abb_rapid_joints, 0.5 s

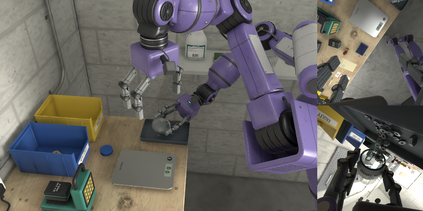R joints 127 38 -120 98 -105 -34 -5, 529 252 82, -4 98 -18, -93 -10 -36, 58. L joints 159 17 78 106 45 103 78, 331 432 391, 0 0 -100, 0 -100 0, 128. Torso joints 402. Camera -164 794 836, 64 -48 -60, -61 -79 -1
T_ROB_R: MoveAbsJ [126.6,38.5,-120.0,97.9,-104.6,-34.2,-4.8], vmax, fine, tool0;
T_ROB_R: g_MoveTo 58.4;
T_ROB_L: MoveAbsJ [158.6,16.8,78.2,106.3,44.9,103.1,78.3], vmax, fine, tool0;
T_ROB_L: g_MoveTo 128.0;
Set_torso [401.7];

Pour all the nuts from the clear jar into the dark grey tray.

T_ROB_R: MoveAbsJ [125.0,38.5,-120.7,96.4,-104.4,-40.6,6.1], vmax, fine, tool0;
T_ROB_R: g_MoveTo 53.6;
T_ROB_L: MoveAbsJ [158.7,16.8,78.1,106.2,44.9,103.2,78.3], vmax, fine, tool0;
